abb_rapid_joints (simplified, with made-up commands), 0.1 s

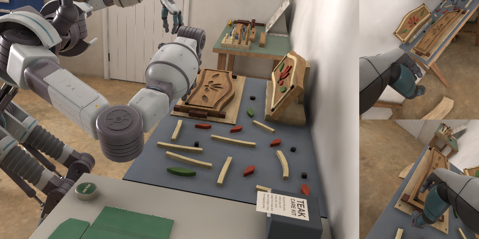R joints 109 35 -62 117 88 -82 -7, 615 21 83, 0 -11 -99, 11 99 -11, 41, tips 21 16 146, 22 100 147, 8 54 93. L joints 133 112 -77 104 114 -79 -37, 452 684 175, 0 0 -100, -86 51 0, 26, tips 22 -35 153, 30 -81 154, 6 -81 154. Torso joints 275. Camera 721 -1272 609, -9 89 -44, 99 12 6
T_ROB_R: MoveAbsJ [108.8,35.4,-61.8,116.6,87.8,-81.6,-7.0], v10, fine, tool0;
T_ROB_R: g_MoveTo 40.6;
T_ROB_R: Set_thumb [21.3,16.2,146.0];
T_ROB_R: Set_index [21.9,100.1,147.5];
T_ROB_R: Set_middle [8.5,54.2,93.1];
T_ROB_L: MoveAbsJ [133.1,111.9,-77.2,104.2,114.4,-79.1,-36.6], v10, fine, tool0;
T_ROB_L: g_MoveTo 26.0;
T_ROB_L: Set_thumb [21.6,-34.6,153.3];
T_ROB_L: Set_index [29.6,-80.7,154.3];
T_ROB_L: Set_middle [6.0,-81.5,154.3];
Set_torso [275.1];

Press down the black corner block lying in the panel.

T_ROB_R: MoveAbsJ [109.4,35.2,-62.2,116.6,88.2,-82.9,-7.1], v50, fine, tool0;
T_ROB_R: g_MoveTo 47.6;
T_ROB_R: Set_thumb [23.3,11.2,153.0];
T_ROB_R: Set_index [21.6,104.5,153.8];
T_ROB_R: Set_middle [8.5,54.3,93.2];
T_ROB_L: MoveAbsJ [133.1,111.9,-77.3,104.1,114.4,-79.1,-36.6], v10, fine, tool0;
T_ROB_L: g_MoveTo 25.6;
T_ROB_L: Set_thumb [21.5,-34.8,152.9];
T_ROB_L: Set_index [29.6,-80.0,153.7];
T_ROB_L: Set_middle [6.0,-81.6,154.2];
